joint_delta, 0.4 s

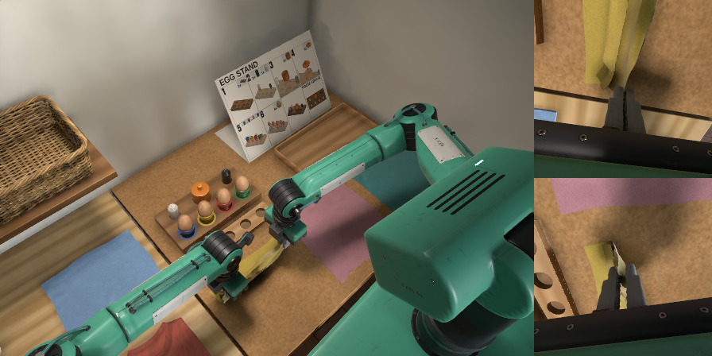R joints 66 43 -94 117 -115 80 -14, 457 -163 74, 0 0 -100, -100 0 0, 8. L joints 73 25 -101 109 69 -79 -2, 454 42 72, -1 1 -100, -100 0 1, 2. Torso joints 719. Base. Camera 90 266 1070, 44 -43 -79, -69 -72 1

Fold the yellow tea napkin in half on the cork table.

R529488522458543515459497 L523496524459539488453499
